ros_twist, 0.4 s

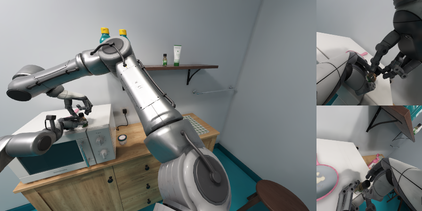R 680 -364 1152, 0 0 -100, -22 -98 1, 31, tips 15 27 134, 25 75 135, 7 74 135, -11 43 71. L 685 -361 1107, -8 -94 -33, -100 9 0, 25, tips 15 -30 134, 26 -71 135, 6 -72 135, -11 -47 60. Camera 96 -85 1426, 39 -83 -41, -91 -43 0

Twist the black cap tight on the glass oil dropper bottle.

right_twist: {linear: {x: 0.001, y: -0.003, z: 0.001}, angular: {x: 0.02, y: 0.00, z: 1.80}}
right_gripper: {position: 0.032}
right_thumb: {thumb_x: 0.000, thumb_y: 0.000, thumb_z: 0.000}
right_index: {index_x: 0.000, index_y: 0.000, index_z: 0.000}
right_middle: {middle_x: 0.000, middle_y: 0.000, middle_z: 0.000}
right_ring: {ring_x: 0.000, ring_y: 0.000, ring_z: 0.000}
left_twist: {linear: {x: 0.000, y: 0.000, z: 0.000}, angular: {x: 0.00, y: 0.00, z: 0.00}}
left_gripper: {position: 0.010}
left_thumb: {thumb_x: 0.000, thumb_y: 0.000, thumb_z: 0.000}
left_index: {index_x: 0.000, index_y: 0.000, index_z: 0.000}
left_middle: {middle_x: 0.000, middle_y: 0.000, middle_z: 0.000}
left_ring: {ring_x: 0.000, ring_y: 0.000, ring_z: 0.000}
